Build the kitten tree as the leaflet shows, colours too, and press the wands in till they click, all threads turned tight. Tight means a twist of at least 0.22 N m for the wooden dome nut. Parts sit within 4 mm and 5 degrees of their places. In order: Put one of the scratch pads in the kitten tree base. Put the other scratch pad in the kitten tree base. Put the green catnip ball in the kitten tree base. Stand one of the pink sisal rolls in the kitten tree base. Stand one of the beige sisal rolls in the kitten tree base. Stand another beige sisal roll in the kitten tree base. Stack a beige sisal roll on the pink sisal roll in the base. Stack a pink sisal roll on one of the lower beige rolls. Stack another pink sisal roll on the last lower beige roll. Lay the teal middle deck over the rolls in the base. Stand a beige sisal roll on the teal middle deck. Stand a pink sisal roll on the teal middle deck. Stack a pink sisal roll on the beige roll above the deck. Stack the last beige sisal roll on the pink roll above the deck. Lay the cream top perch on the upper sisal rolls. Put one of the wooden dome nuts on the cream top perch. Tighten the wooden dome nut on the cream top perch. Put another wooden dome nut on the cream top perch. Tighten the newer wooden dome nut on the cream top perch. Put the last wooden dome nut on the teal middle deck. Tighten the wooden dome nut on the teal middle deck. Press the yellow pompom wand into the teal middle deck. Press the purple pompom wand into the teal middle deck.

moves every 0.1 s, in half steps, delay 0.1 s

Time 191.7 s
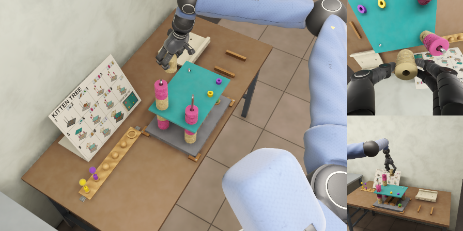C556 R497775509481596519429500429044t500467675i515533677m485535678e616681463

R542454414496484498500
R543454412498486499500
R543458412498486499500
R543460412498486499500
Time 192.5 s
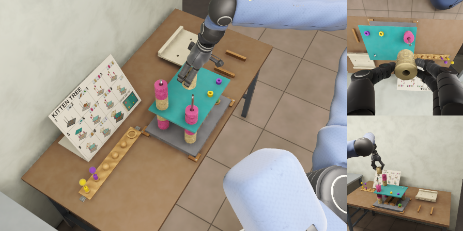C556 R515758473478596514446499416044t500467675i515533677m485535678e641674455

R507498481e510484492
R502502492e504490495
R502500496498500499500e504492495
Re503498497
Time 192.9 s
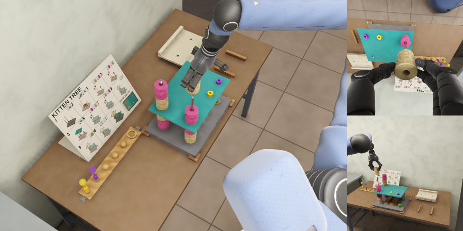C556 R517757468478597513448499415044t500467675i515533677m485535678e643669453

R500496496
hold
hold
R500512496498500499500
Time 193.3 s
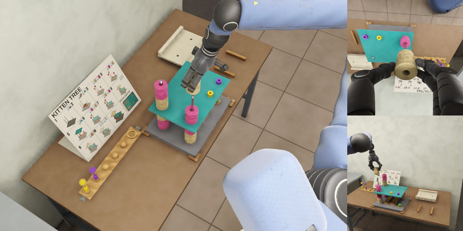C556 R518758468478597512447499415044t500467675i515533677m485535678e643668452

R500528496
R499538497
R501542498
R500546496e505520502
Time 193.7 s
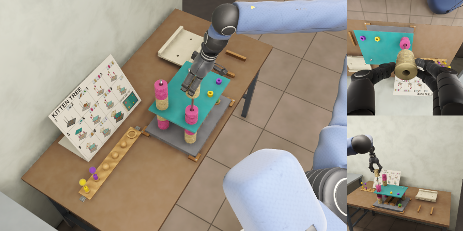C556 R518765468478597511447498415044t500467675i515533677m485535678e643670453

R500550496e503522503
R500568496e499532506
R499580497e497536507
R499576497e499536506
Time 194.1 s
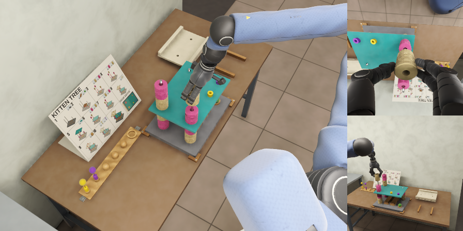C556 R518776468479597511448498415044t500467675i515533677m485535678e642675455

R500558496t500520494i500484496m500481495e503528503
R500538496t500507499i500494499m500493499
R500524496t500499500i500501500m500501500
R500510496t500498500i500502500m500502500
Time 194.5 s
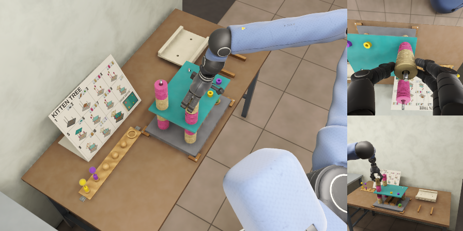C556 R518791468478597511448498415046t500465676i515533677m485535678e640680456

Rt500498499i500504500m500504500
R499498497t500497500i500504500m500504500
Rt500491500i500509500m500508500
Rt500491501m500506500
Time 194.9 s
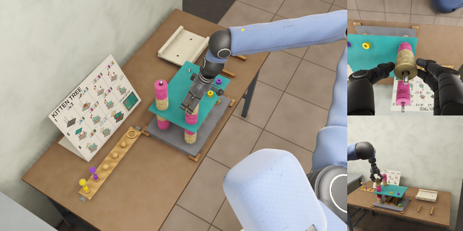C556 R518792468478597511448498415052t500463675i515536677m485538678e640681456

Rt500494501i500506501
hold
hold
R502480495
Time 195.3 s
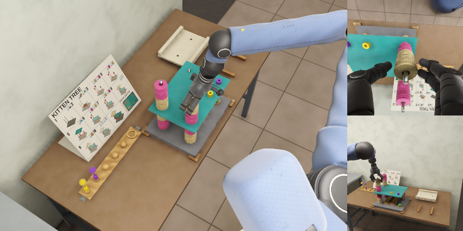C556 R518792468478597511448498415067t500455677i515544678m485544678e640681456

R508460493
R513438491
R514424489e526478486
R508416493e519470487
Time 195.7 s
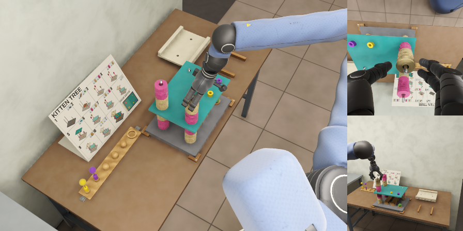C556 R520782467478597512447498415067t500455677i515544678m485544678e644679454

R500418496500498500500e507472490
R496434498e508478493
R496456498
R496478498
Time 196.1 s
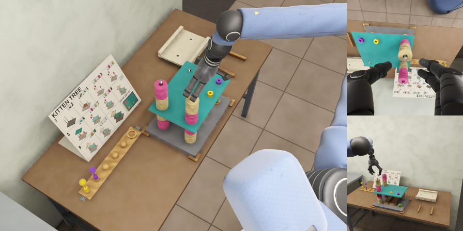C556 R520767467477597511448498414067t500455677i515544678m485544678e646673452

R499490497
hold
hold
hold
B500497501
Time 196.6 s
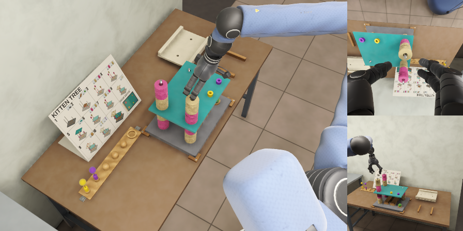C556 R520766467477597511448498414067t500455677i515544678m485544678e646672452

B500491504
B501484507
B501478509
B501473511
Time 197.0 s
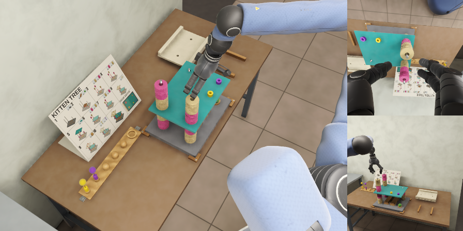C556 R521766470477597511449498414067t500455677i515544678m485544678e647672455

B501468513
B501464515
B501461517
B502459517
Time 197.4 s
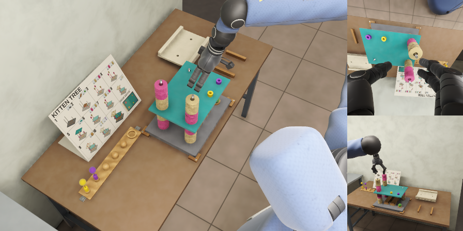C556 R524766478477597510453498412067t500455677i515544678m485544678e650672468

B502456517
B502455518
B502456519
B501458517
